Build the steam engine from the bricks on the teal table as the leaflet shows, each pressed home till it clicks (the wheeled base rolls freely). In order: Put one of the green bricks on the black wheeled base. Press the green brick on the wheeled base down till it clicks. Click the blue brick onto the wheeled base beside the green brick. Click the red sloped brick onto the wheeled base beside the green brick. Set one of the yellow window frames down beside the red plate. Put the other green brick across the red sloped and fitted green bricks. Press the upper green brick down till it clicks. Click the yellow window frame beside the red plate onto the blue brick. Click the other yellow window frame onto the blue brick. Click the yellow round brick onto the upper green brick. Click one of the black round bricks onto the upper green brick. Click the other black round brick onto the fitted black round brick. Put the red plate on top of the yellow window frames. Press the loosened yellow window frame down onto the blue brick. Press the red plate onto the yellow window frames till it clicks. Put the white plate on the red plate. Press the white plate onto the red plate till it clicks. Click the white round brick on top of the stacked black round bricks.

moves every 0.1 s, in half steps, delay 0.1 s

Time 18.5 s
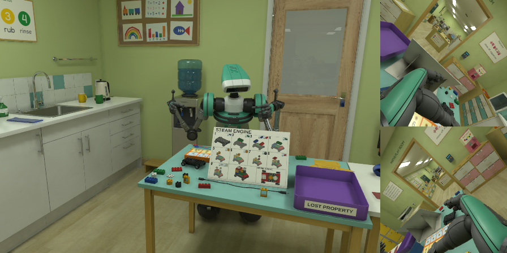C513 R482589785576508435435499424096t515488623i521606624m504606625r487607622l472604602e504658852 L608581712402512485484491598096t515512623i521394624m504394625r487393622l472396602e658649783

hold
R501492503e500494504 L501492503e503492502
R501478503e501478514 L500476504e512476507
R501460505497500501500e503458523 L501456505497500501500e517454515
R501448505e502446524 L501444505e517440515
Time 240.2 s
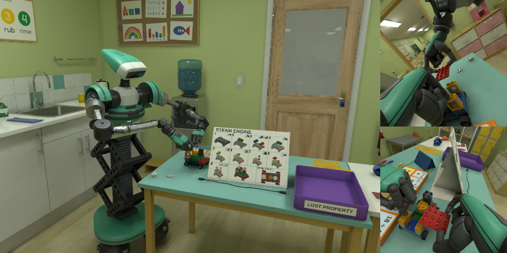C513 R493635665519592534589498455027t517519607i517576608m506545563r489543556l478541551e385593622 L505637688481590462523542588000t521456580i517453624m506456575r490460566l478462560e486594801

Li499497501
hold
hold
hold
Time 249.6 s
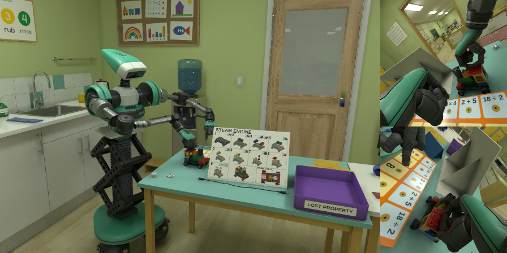C513 R500640681501600499588498452000t518539606i519550607m506544571r490540563l479539557e410590640 L528628709492591459496540591000t521456580i517453624m506456575r490460566l478462560e484577814

R499492502t500503499i500499500m500500497r500501498l500500498
R500482500t501509496i501494496l500501498
R501472498t502514492i502489492m500500498r499501498
R500474500t502516490i502487490m500500497r499501497l500501498
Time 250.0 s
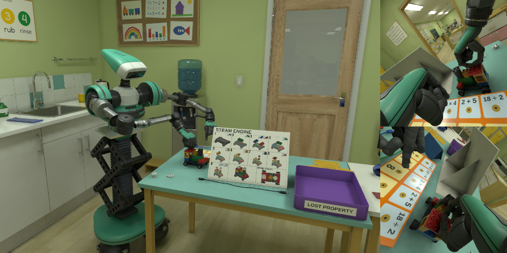C513 R500638681501600499588499452000t517540606i521550607m506544567r490541560l479540554e410589640 L529628709492591459496540591000t521456580i517453624m506456575r490460566l478462560e484577814

R500482500l500501498
Rm500501497r500501497l500501498
hold
Rl500500499
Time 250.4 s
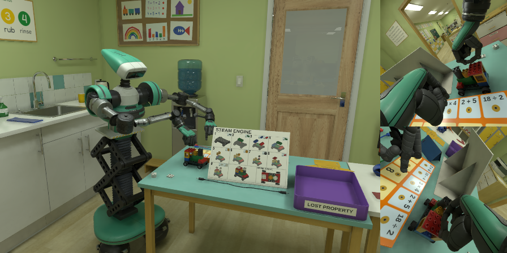C513 R500635681501600499588498452000t516541606i520550607m507545564r490543557l478542552e410588640 L529628709492591459496540591000t521456580i517453624m506456575r490460566l478462560e484577814

R500496500t503512492i502489492m500500498r500501499l500500499
R500476500t502504497i501499497m500500502r500499501l501499501
R495458493t500488500i498515500m500500506r500497504l501498505
R479460465t499480500i497524501m500497509r500499506l500499505e480480467
R463478432t499480502m500499508r500499505l500499504e455486446
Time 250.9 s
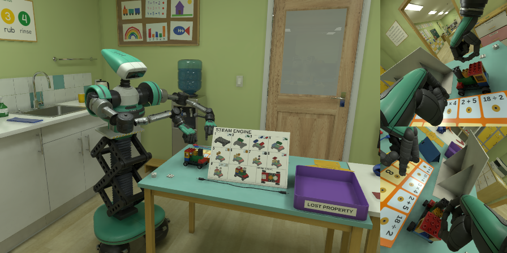C513 R500630680501600498588498452000t517539605i520554606m507544566r490541558l479540553e410586639 L529628709492591459496540591000t521456580i517453624m506456575r490460566l478462560e484577814

R454500413502502501500t500488501m500500505e438498439
R451520409i499503500r500500502l500500502e429508443
R450534411t500499500r500500502e425512450
R452540412r500500502l500500502e424510456
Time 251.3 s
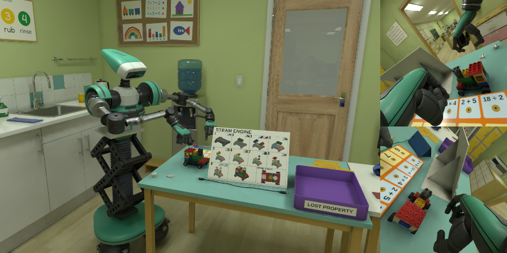C513 R491630664501600499587499451025t516519607i517574608m507543574r490541563l478540557e399586627 L528628709492591459496540591000t521456580i517453624m506456575r490460566l478462560e484577814

R451546414500502500500t500501500i500499500r500500502l501500501e424510463
R453548415
R455554418l501499501
R458562425
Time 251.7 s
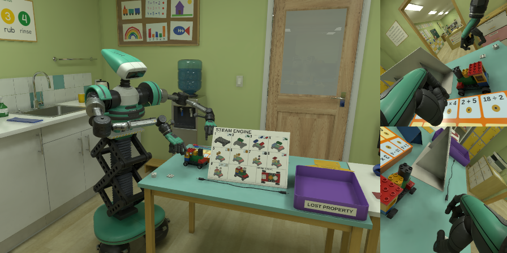C513 R479640644501600500587499451024t516520607i517574608m507543574r490541566l479540559e379588618 L528628709492591459496540591000t521456580i517453624m506456575r490460566l478462560e484577814

R466568436499502502500
R474568453
R487558474500502500500e486512501
R494544490
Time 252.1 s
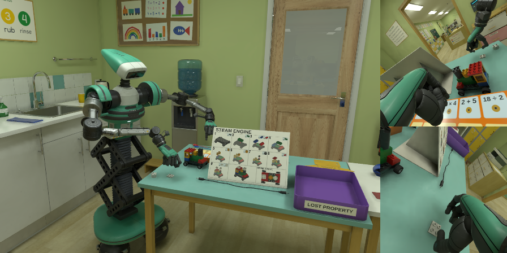C513 R473652633500600500587500450023t516520607i517573608m507544574r490541566l479539560e372591617 L528628709492591459496540591000t521456580i517453624m506456575r490460566l478462560e484577814

R499522497
hold
R499500502
hold
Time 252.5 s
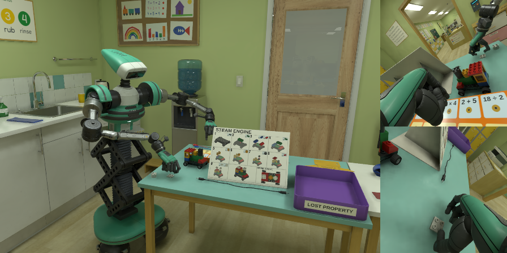C513 R473658632500600500586500450023t516520607i517573608m507544574r490541566l479539560e372593618 L529628709492591459496540591000t521456580i517453624m506456575r490460566l478462560e484577814

hold
R500504500
R497508501
R497512501
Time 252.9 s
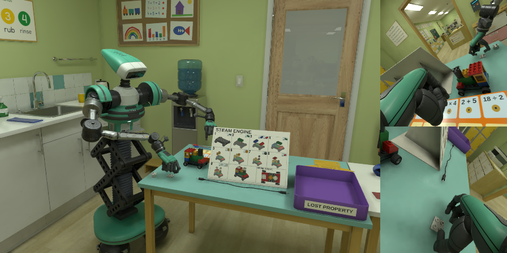C513 R472659632500600500586500450023t516520607i517573608m507544574r490541566l479539560e371593618 L528628709492591459496540591000t521456580i517453624m506456575r490460566l478462560e484577814

R497510501500498500500
R497510501
R498512499
R500512500
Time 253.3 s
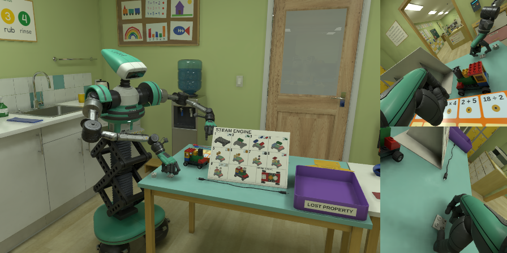C513 R472661632500600500587500451023t516520607i517573608m507544574r490541566l479539560e371594618 L528628709492591459496540591000t521456580i517453624m506456575r490460566l478462560e484577814

R499512502
R499512502
R500510500
R500506500
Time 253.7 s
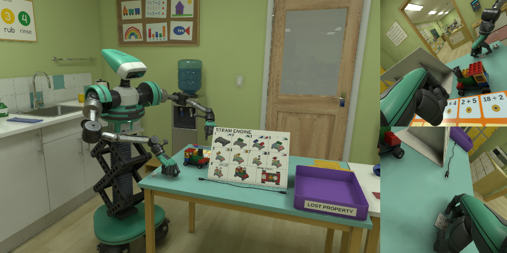C513 R472664632500600500587500451023t516520607i517573608m507544574r490541566l479539560e371595619 L528628709492591459496540591000t521456580i517453624m506456575r490460566l478462560e484577814

R500506500
R500506500
R500508500
R499510502
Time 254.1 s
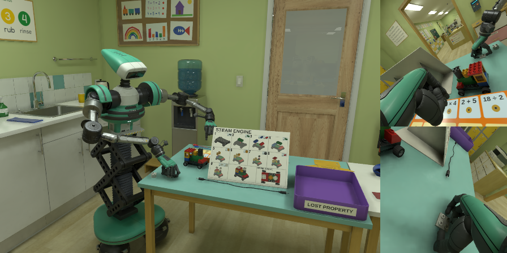C513 R472665632500600500587500451023t516520607i517573607m507544574r490541566l479539560e371596619 L528628709492591459496540591000t521456580i517453624m506456575r490460566l478462560e484577814

R500500500i500501501
hold
R500500500i500501501
hold
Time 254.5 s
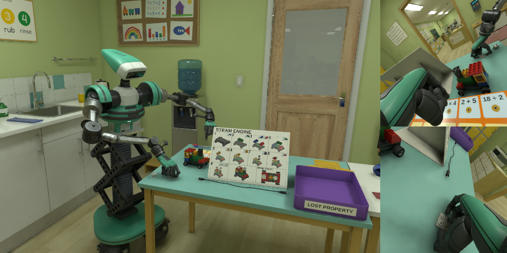C513 R472665632500600500587500451023t516520607i517573607m507544574r490541566l479539560e371596619 L528628709492591459496540591000t521456580i517453624m506456575r490460566l478462560e484577814

hold
Ri499502501
Rt501506500i501495501
R500502500t501512500i501489501
Rt501511500i501488500
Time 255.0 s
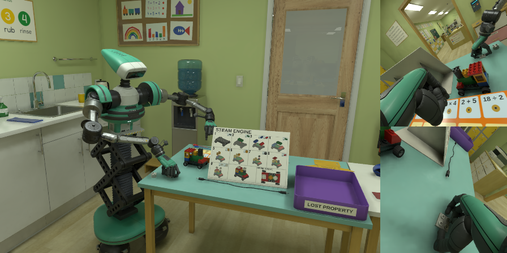C513 R472665632500600500587500451019t517524607i517571608m507544574r490541566l479539560e371596619 L528628709492591459496540591000t521456580i517453624m506456575r490460566l478462560e484577814

Rt500504500i500499500
Rt500499498i501498498l500500499
Rt500501497i501495496m500500497r500500497l500500497
Rt500502497i501493497l501500497
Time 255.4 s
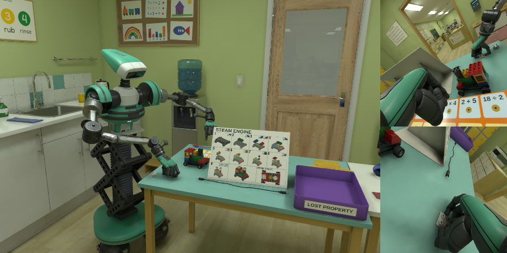C513 R472665632500600500587500451016t517525606i517568607m507544573r490541565l479539559e371596619 L528628709492591459496540591000t521456580i517453624m506456575r490460566l478462560e484577814

Ri501495498m500500497r500500497
Rt501505498i501493498m500500497r500500497l501501497
R500502500m500500497
Rm500500497r500500497l500500498
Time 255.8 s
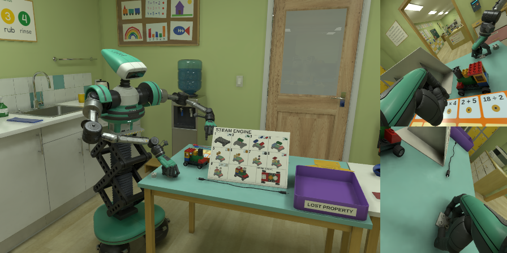C513 R472665632500600500587500451016t517525606i517568607m507544569r490540561l479540555e371596619 L528628709492591459496540591000t521456580i517453624m506456575r490460566l478462560e484577814

Rm500500497r500500497l500500498
hold
Rm500500497r500501498l500501498
hold
